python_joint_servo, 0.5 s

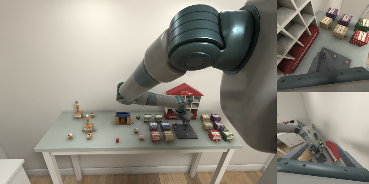R joints 68 32 -35 123 -92 87 19, 541 -34 598, 23 72 -65, 91 -40 -13, 128. L joints 43 33 -84 95 31 -45 -150, 589 60 38, 40 -39 -83, -70 -71 -1, 23. Torso joints 922. Base. Camera -265 318 662, 90 11 -43, 13 -99 4
right.servo_j([1.192, 0.553, -0.607, 2.153, -1.608, 1.523, 0.326])
right.gripper.move(0.128)
left.servo_j([0.750, 0.568, -1.461, 1.663, 0.538, -0.777, -2.610])
left.gripper.move(0.023)
torso.move(0.922)
base.move(0.000, 0.000, 0.000)

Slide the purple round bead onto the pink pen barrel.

left.servo_j([0.739, 0.558, -1.462, 1.637, 0.529, -0.761, -2.606])
